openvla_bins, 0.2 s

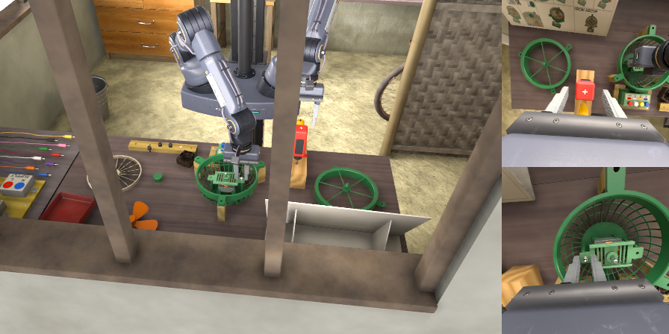R -31 29 1444, -1 73 68, -99 -8 7, 20. L 164 -148 1380, -4 88 47, -99 -9 8, 64. Base. Camera 1085, 1 -73 -68

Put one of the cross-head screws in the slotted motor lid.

128 128 128 128 128 128 46 128 128 128 128 128 128 148 128 128 128
